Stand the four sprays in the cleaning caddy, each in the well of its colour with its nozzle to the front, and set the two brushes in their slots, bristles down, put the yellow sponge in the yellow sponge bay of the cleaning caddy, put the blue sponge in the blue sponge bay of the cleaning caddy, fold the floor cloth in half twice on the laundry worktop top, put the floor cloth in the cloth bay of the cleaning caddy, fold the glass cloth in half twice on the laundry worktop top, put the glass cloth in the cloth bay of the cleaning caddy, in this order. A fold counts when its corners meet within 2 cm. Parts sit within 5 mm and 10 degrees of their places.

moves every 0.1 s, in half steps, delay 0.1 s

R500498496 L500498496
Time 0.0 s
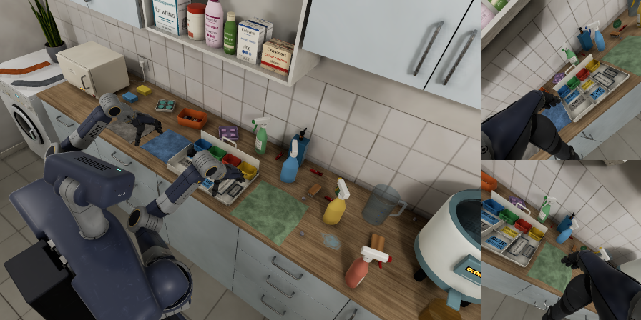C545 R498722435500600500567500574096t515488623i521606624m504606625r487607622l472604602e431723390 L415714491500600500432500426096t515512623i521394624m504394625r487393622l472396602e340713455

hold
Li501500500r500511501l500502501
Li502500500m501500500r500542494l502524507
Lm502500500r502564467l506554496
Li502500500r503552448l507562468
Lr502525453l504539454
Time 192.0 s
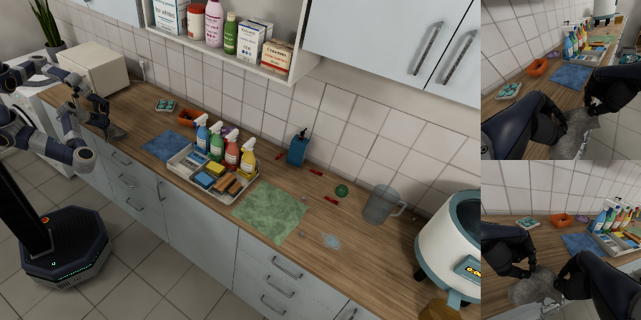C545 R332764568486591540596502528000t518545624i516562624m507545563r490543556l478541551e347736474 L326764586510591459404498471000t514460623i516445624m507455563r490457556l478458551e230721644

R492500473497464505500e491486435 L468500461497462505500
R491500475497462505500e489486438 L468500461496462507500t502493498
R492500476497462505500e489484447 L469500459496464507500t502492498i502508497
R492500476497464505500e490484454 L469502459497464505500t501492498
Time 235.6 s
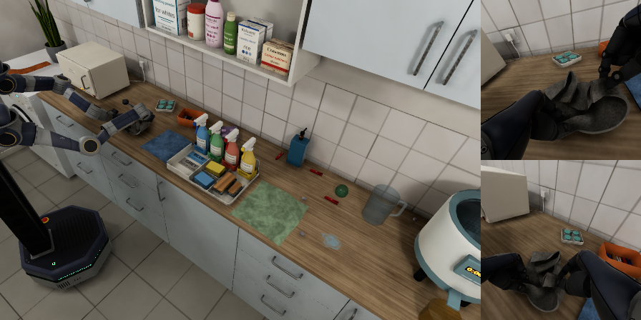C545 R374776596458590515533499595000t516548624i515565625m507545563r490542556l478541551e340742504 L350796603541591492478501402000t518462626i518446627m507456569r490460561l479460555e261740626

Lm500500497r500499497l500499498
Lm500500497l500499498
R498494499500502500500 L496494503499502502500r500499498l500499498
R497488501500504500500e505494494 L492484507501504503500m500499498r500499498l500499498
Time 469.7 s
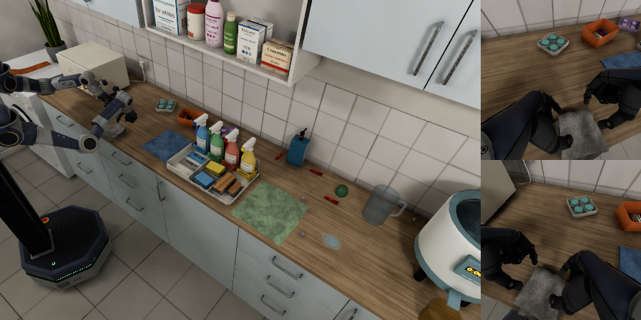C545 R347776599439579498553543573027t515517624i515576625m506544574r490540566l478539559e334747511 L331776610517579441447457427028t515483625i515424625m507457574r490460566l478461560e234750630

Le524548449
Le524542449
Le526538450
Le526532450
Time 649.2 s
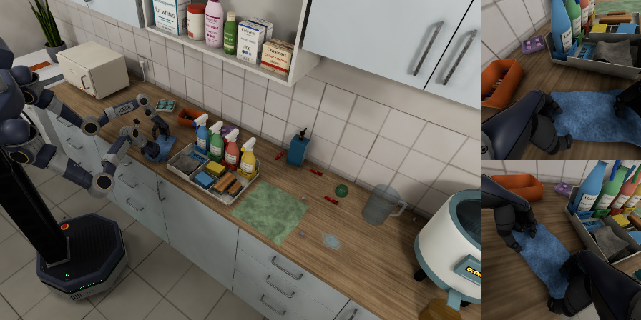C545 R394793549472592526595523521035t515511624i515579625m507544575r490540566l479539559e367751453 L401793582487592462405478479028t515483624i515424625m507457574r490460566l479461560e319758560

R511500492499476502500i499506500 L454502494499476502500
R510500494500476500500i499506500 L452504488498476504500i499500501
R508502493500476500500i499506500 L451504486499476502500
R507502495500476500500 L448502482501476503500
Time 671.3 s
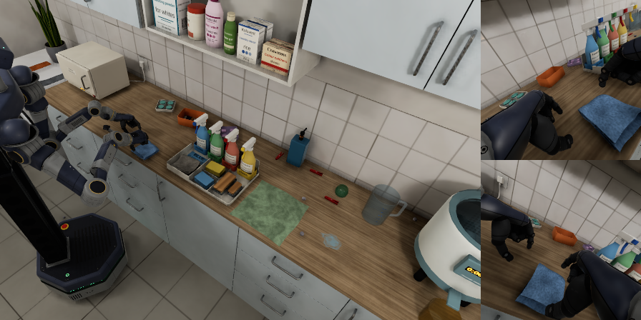C545 R382777550505593536562469572053t515500625i515593625m506544574r490540566l479539559e370741436 L367782581538592486419525447028t515483624i515424626m506457574r490460566l479461559e264781552

R470512484524504454500e381604465 L474510507536522474500
R473526486522504457500e365592473 L475510505535522476500
R479538489519502463500 L477512506534522477500
R486542497513500475500 L481510506529518479500
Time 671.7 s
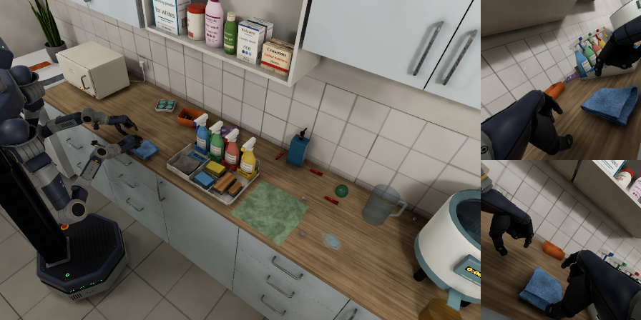C545 R377781548534579551549439562053t515500625i515593625m506544574r490540566l479539559e344764428 L362785583553585503419552473028t515483624i515424626m506457574r490460566l479461559e242777559

R495540504 L484506505523512483500
R503528504499500497500 L491504504514508491500
hold
hold
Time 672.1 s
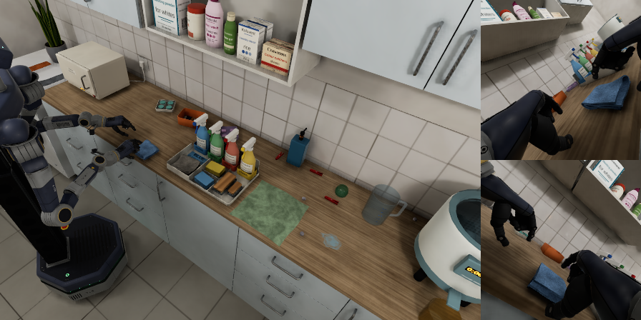C545 R376788549540574554544433559053t515500625i515593625m506544574r490540566l479539559e327772429 L360786584562578510423562488028t515483624i515424626m506457574r490460566l479461559e232772566

hold
hold
hold
R500512500 L495504488502500488500
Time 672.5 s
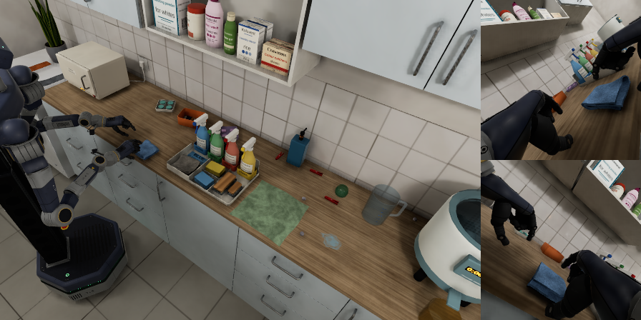C545 R376788548540574554544433559053t515500625i515593625m506544574r490540566l479539559e327772429 L360786584562578510423562488028t515483624i515424626m506457574r490460566l479461559e231772567

R501524503 L491508477504500475500
R501530503 L486512466507500465500
R501532503501502498500 L485514456506500458500
R501530503 L487514460506500463500
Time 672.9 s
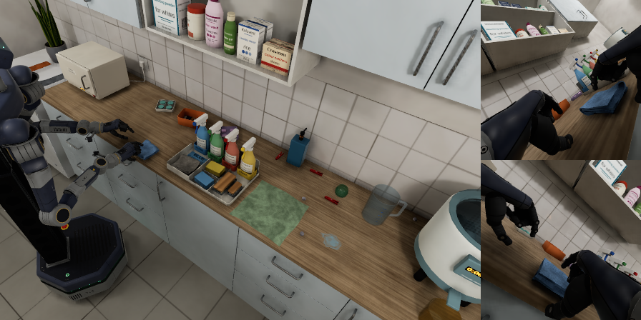C545 R377793549540574554544433559053t515500625i515593625m506544574r490540566l479539559e323773430 L358787579576564513437577490028t515483624i515424626m506457574r490460566l479461559e227770564

R501526503 L490510472506500471500e499502484
R499516502 L495504484502500483500
hold
hold
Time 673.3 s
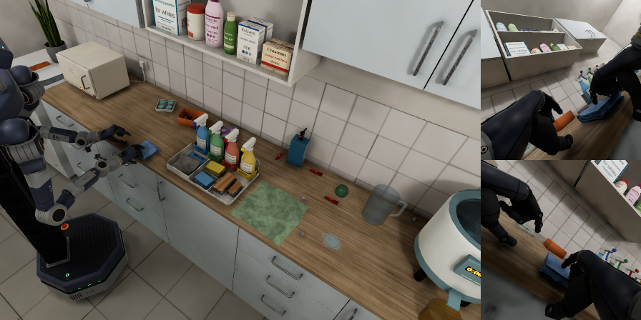C545 R377798550541574554544432559053t515500625i515593625m506544574r490540566l479539559e317776434 L357789574586548514452587492028t515483624i515424626m506457574r490460566l479461559e226770560

R499498497
hold
hold
R498484499
R497468501
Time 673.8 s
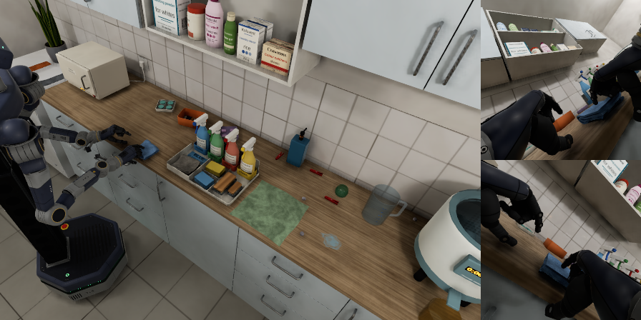C545 R377797550541574554544432559053t515500625i515593625m506544574r490540566l479539559e317776434 L357789574586549514452587492028t515483624i515424626m506457574r490460566l479461559e226770560

R497456501502498501500
R497454501502496501500
R502464505
R507478513
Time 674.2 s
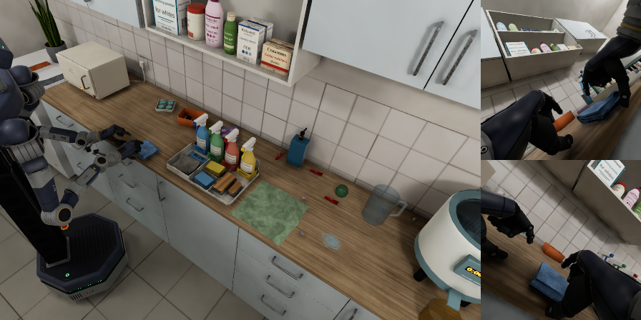C545 R377788550540574555544432559053t515500625i515593625m506544574r490540566l479539559e325773431 L357789574586549514452587492028t515483624i515424626m506457574r490460566l479461559e226770560

R509488514500500500500
R510496512
R510498507
R508498506
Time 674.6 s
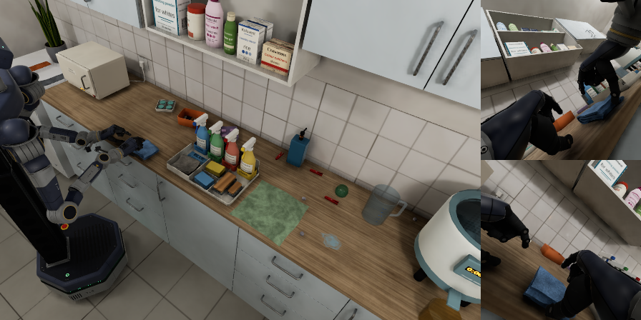C545 R380787553539574555544433559053t515500625i515593625m506544574r490540566l479539559e330773433 L357789574586549514452587492028t515483624i515424626m506457574r490460566l479461559e226770560

R508500506
R506500505
R505498503
hold
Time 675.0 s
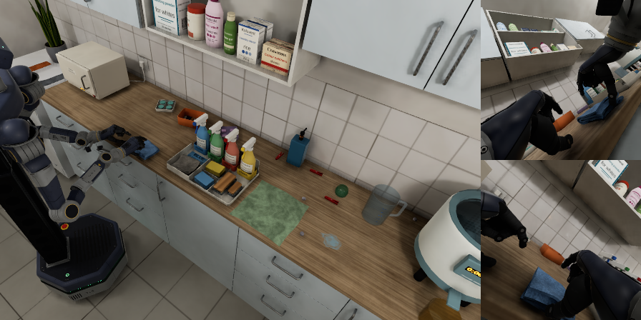C545 R382787555539574555544433559053t515500625i515593625m506544574r490540566l479539559e331773435 L357789574586549514452587492028t515483624i515424626m506457574r490460566l479461559e226770560

hold
hold
R499498502
hold
R493498492
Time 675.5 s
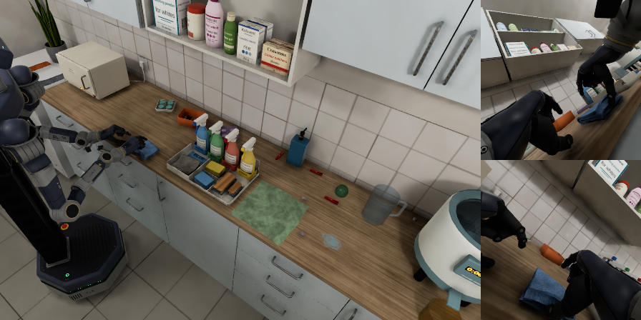C545 R382786555540574555544432559053t515500625i515593625m506544574r490540566l479539559e332773435 L357789574586549514452587492028t515483624i515424626m506457574r490460566l479461559e226770560

R484498478
R479504471
R478516473498502499500
R485530485
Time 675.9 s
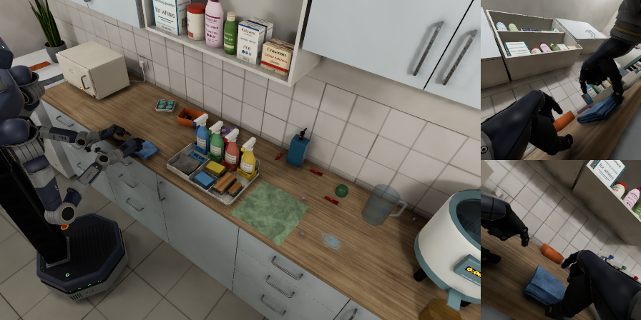C545 R379787550540574555544432559053t515500625i515593625m506544574r490540566l479539559e329773432 L357789574586549514452587492028t515483624i515424626m506457574r490460566l479461559e226770560

R495542497500504500500
R499542502500504500500
R499534502500504500500
R497520501
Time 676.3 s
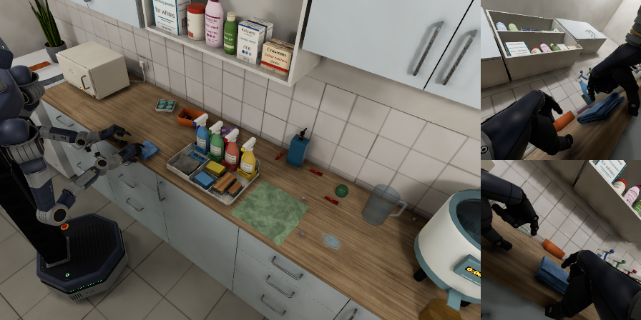C545 R378796550542574553545432558053t515500625i515593625m506544574r490540566l479539559e319776433 L357789574586549514452587492028t515483624i515424626m506457574r490460566l479461559e226770560

hold
hold
hold
R492484503500498500500
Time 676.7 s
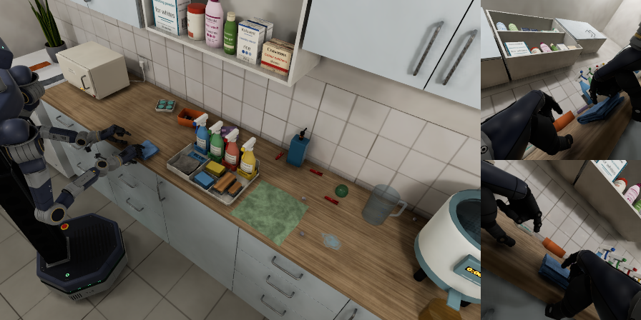C545 R378797550542574553546432558053t515500625i515593625m506544574r490540566l479539559e316777435 L357789574586549514452587492028t515483624i515424626m506457574r490460566l479461559e226770560

R486468506500496500500
R478460511500494500500
R476460517500494500500
R472466524
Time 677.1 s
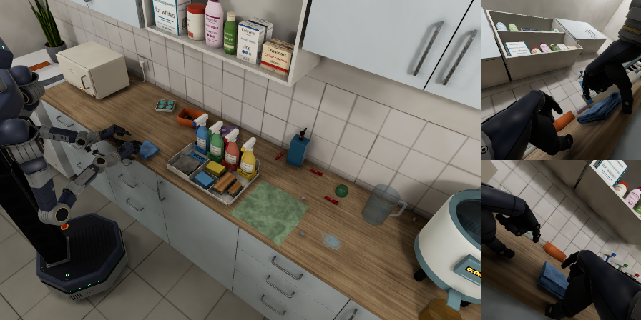C545 R374791552540574554544433559053t515500625i515593625m506544574r490540566l479539559e321775433 L357789574586549514452587492028t515483624i515424626m506457574r490460566l479461559e226770560

R474476527
R489486526
R505494521
R511498513
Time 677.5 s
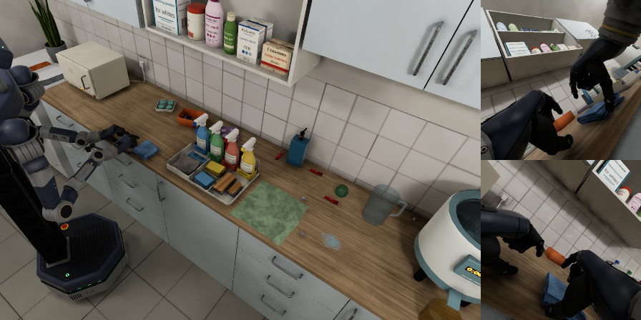C545 R371787558540574554543433560053t515500625i515593625m506544574r490540566l479539559e323776437 L357789574586549514452587492028t515483624i515424626m506457574r490460566l479461559e226770560

R510498507
R509498505
R509498505
R510498507
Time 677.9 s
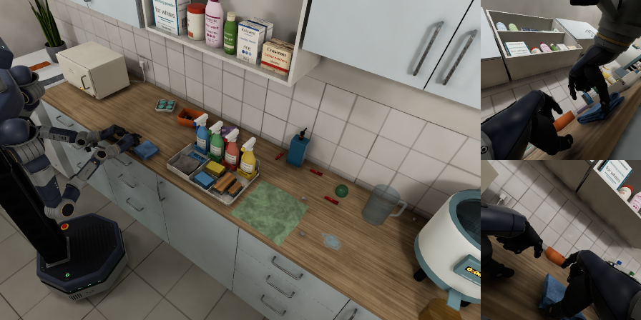C545 R374787560539574554543433560053t515500625i515593625m506544574r490540566l479539559e323777440 L357789574586549514452587492028t515483624i515424626m506457574r490460566l479461559e226770560

R508498506
R504500502
R499500497
R493496487
